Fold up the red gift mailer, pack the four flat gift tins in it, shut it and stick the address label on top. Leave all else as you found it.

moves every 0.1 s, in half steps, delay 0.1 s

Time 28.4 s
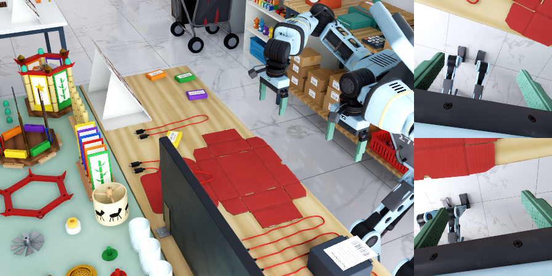C534 R563709612500600500451500587110e608649674 L605694528500600500452500588110e650651467

hold
R500494500 L500494500e496506500
R500482500e502482500 L500482500e492508500
R500466500e504466500 L500468500e490502502
R500454500e506456500 L502454500e492490504
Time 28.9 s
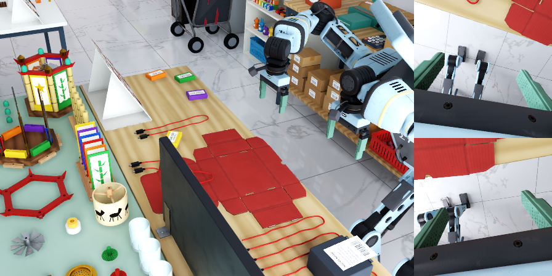C534 R563705612500600500451500587110e609645674 L605690528500600500453500588110e649652467

R500446500500500502500e506452498 L502448500e494482506
R500450500e506452498 L500450500498500502500e498476506
R500458500e504456498 L500458500e500474506
R500464500e502458498 L500464500500500500500e500474504
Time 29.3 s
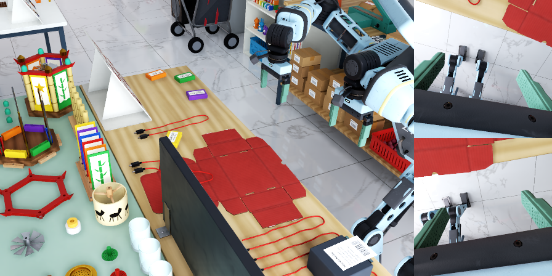C534 R563694612499600500451500587110e610635674 L605679529499600499453500588110e649647468

R500460500e504456498 L500460500e500472506
R500460500e504456498 L500460500e500472506
R500464500e502458498 L500466500e500476506
R500470500e500456496 L498472500e502478504
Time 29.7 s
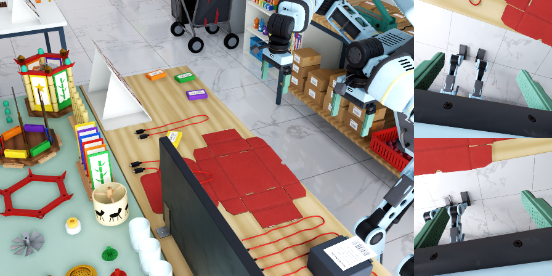C534 R563685612499600500451500587110e610625673 L605671529499600500453500588110e649641469

R500484500500500498500e498464496 L498484498500500498500e500486502
R500498500 L500498498e498500502
L500504500
R500500500
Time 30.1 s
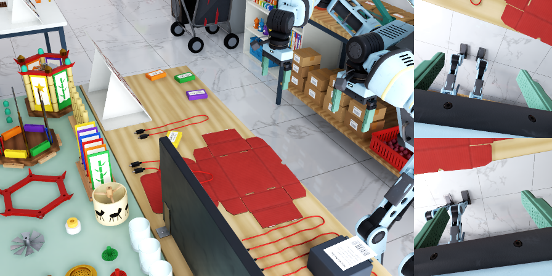C534 R563684612501600500451500587110e610621673 L605669528500600500453500588110e649640469

hold
hold
B500499500
B501496498
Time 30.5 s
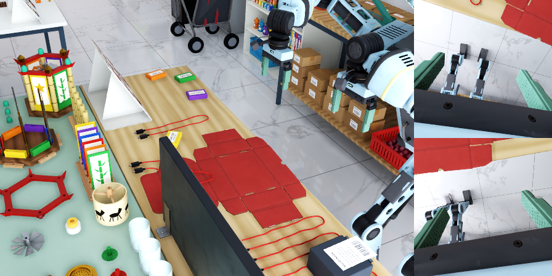C534 R563684612500600500451500587110e610621673 L605669528500600500453500588110e649640470

B503491496
B504485495
B505479493
B506475491
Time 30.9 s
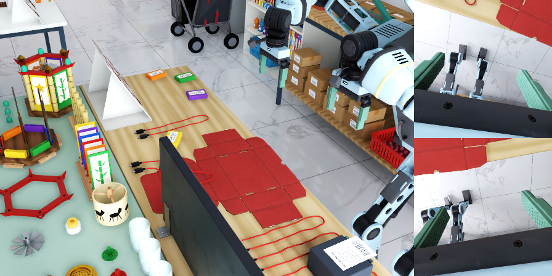C534 R559683618500600500452500588110e607621679 L600669534500600500454500589110e643640475

B507472489
B508469489
B508466488
B509465487
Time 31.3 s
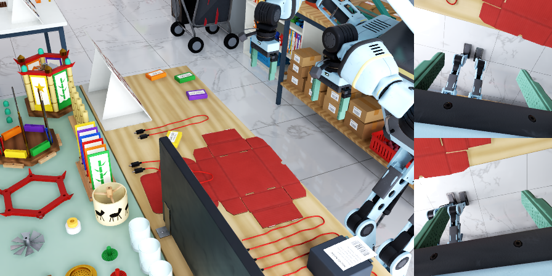C534 R552683633500600500456500590110e602621692 L590669548500600500457500590110e630640487

B509464486
B509463486
B509464487
B509466488
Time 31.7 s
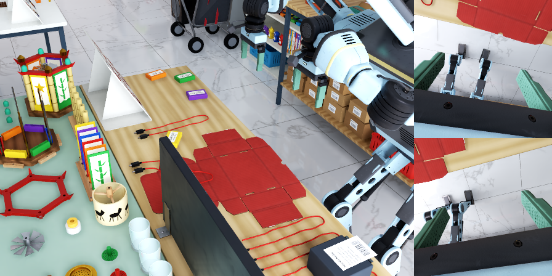C534 R544684652500600500459501591110e596621708 L578669565500600500461500592110e616640502

B508469489
B507472490
B506475491
B505479492
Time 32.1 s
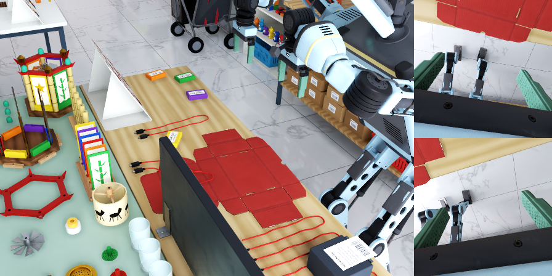C534 R537684667500600499462501593110e592621721 L569669579500600500464500593110e605640515

B504483493
B503488496
B501494498
hold
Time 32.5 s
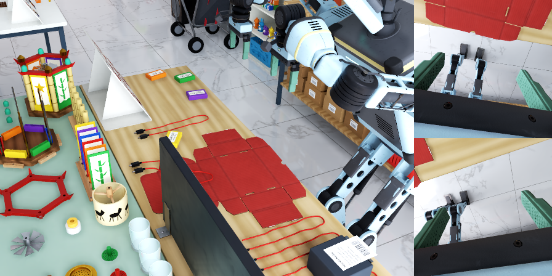C534 R535684673500600499463501593110e590621727 L565669585500600499465501594110e600640521

hold
hold
hold
hold
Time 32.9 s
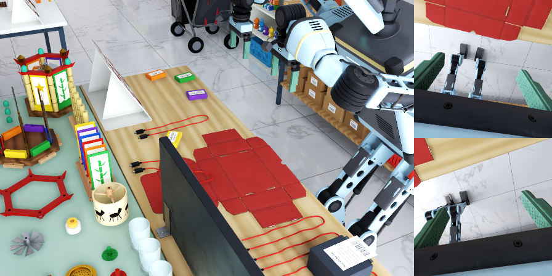C534 R535684673500600500463500593110e590621727 L565669585500600500465500594110e601640520

hold
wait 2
L500500502
L502502506504498498500
L504502510508496498500
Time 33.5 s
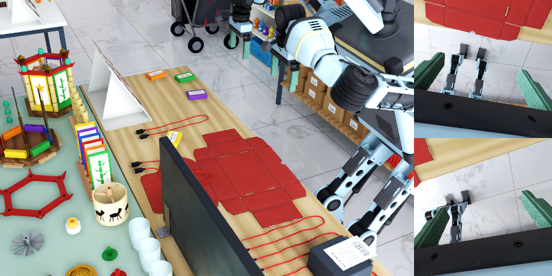C534 R535684673500600500463500593110e590621727 L565669585500600500465500594110e600640520

L508502514510494496500e502500492
L510502518514492494500e502498492
L512502524518488492500e502500490
L516502530522486488500e502502488
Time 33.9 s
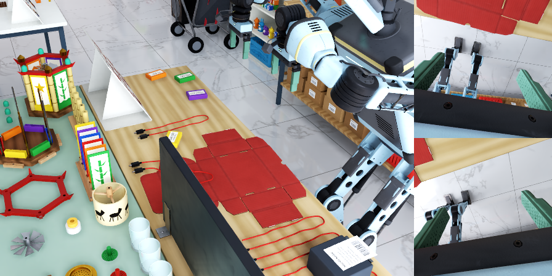C534 R535684673500600500463500593110e590621727 L567669589503600509460493591110e601640519

L517496536526484486500e504500486
L519492540528480484500e506502484
L521490542530476482500e506502482
L523484546534474477500e508506478
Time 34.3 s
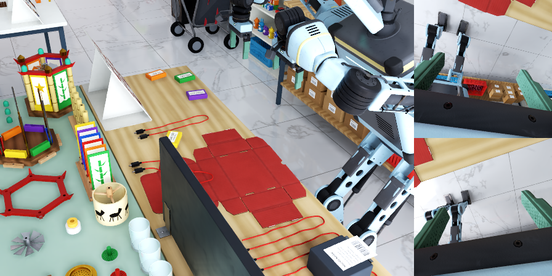C534 R535683673500600499463501593110e590621727 L571668597511595529446481582110e602640516

L523476546536470473500e506508480
L523466548536468469500e508510478
L521460548539464463500e508508478
L515450546541462457500e510506476
